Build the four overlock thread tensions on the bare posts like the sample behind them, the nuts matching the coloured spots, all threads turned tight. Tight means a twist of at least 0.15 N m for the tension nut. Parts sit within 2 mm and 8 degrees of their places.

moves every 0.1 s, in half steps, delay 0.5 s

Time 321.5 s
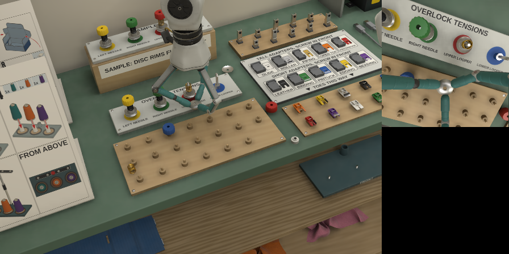C544 R489677443500600500599500515022t500483666i515508667m484509667e563554435

R511498522
hold
hold
hold
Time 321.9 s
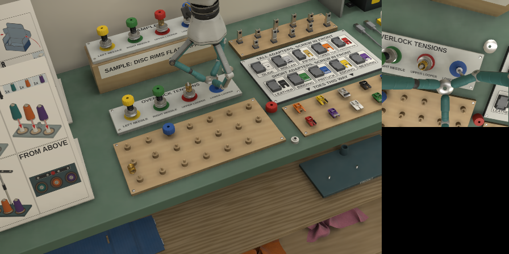C544 R497675461500600500600500506022t500483666i515508667m484509667e569552435

hold
hold
R501498496
hold
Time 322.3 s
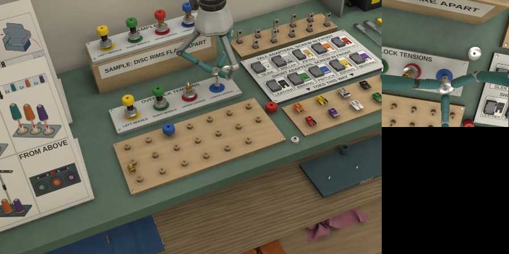C544 R500675468500600501600500503022t500483666i515508667m484509667e570553435

R501498496
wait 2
R502500496
R502504496
R502508496
R502510496
R502510498
R502512498
R500512498
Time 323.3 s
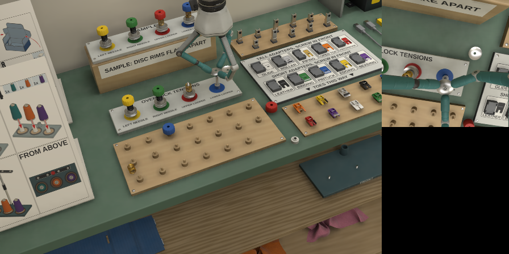C544 R500675467500600501600500503022t500483666i515508667m484509667e570553435

R501512496
R502508498
hold
R502502498
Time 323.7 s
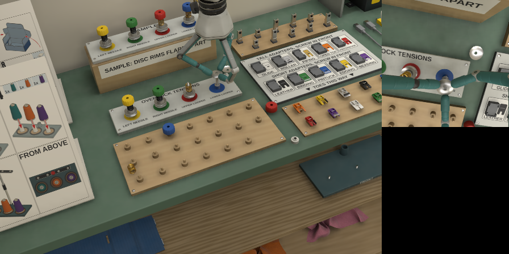C544 R501677467500600501600500503022t500483666i515508667m484509667e569553435

hold
R500502498
R499500496
hold
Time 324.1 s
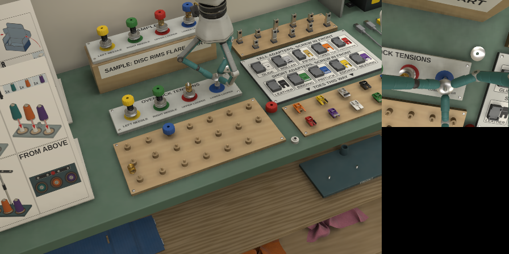C544 R500679467500600501600500503022t500483666i515508667m485509667e569554436

R503496494
R502498496i495499498
R502502496
R500506498
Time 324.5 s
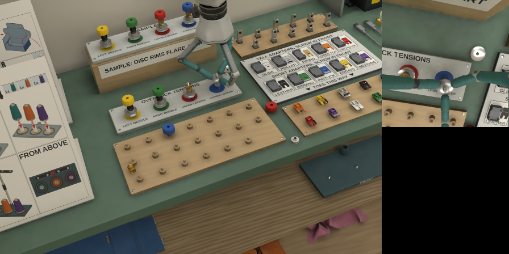C544 R501680467500600501600500503022t500483666i515508667m485508667e568555436

R500510498
R500512498
R500512498
R502512496
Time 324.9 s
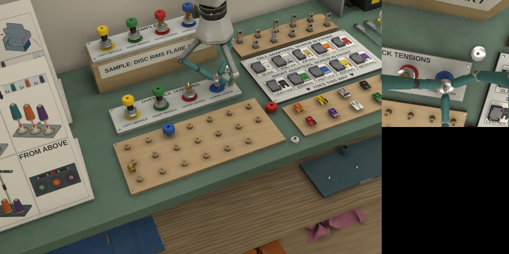C544 R501680467500600501600500503022t500483666i516508667m485509667e568555436

R502512496
R502512496
R500512498
R500510498
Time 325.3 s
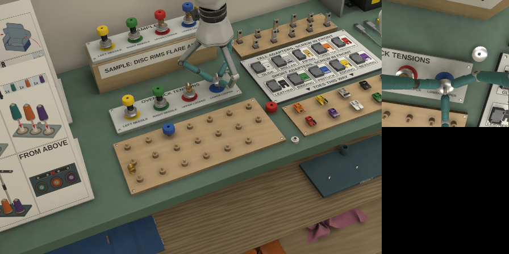C544 R500682467500600500600500503022t500483666i516509667m485509667e568556436

hold
hold
R502500496t500501500i496498498
Ri498499499m502499499
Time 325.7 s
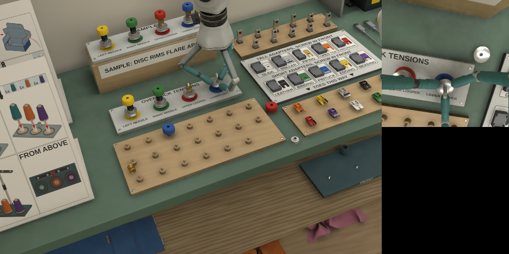C544 R501684467500600501600500503022t500483666i516509667m485508667e567557436

Rt500499500i500501500m500500501
Ri501501500m499501500
Rt500498500i502501500m498501500
Rt500497500i502501500m497502500
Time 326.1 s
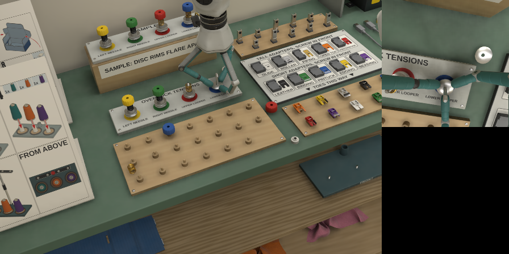C544 R500686467500600501600500503022t500483666i515509667m485509667e566558437

Rt500495500i504502500m496502500
Rt500492501i505503500m495503500
Rt500495501
Rt500497501
Rt500500501
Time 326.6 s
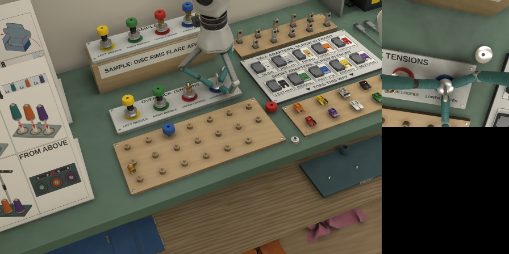C544 R501686467500600501600500503024t500482665i517510667m484509667e566558437

R500492498t500500501
R500488500
R506482515498494500500
R515480540498486500500
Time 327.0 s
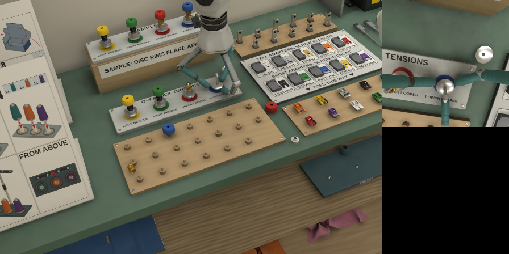C544 R501686467500600501600500503037t500475666i522512667m478512667e566558437

R526488566500476500500e509532509
R532500585500468500500
R532510585500468500500
R527514576500472500500
R520510551500480500500
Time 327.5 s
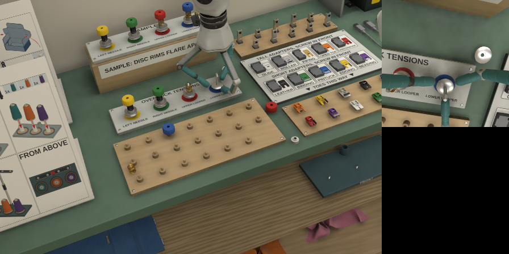C544 R501685468500600500600500504038t500474667i522513667m478513667e567557436

R511504526
hold
R502498498
R502498498502500500500
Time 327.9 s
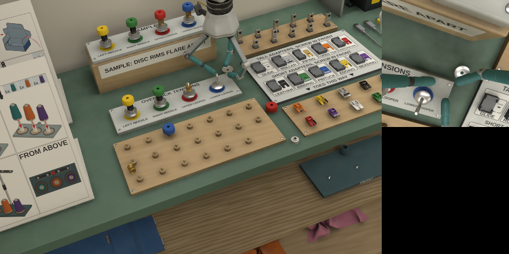C544 R505684481500600500598500520038t500474667i522513667m478513667e568562438

hold
hold
hold
R502500496
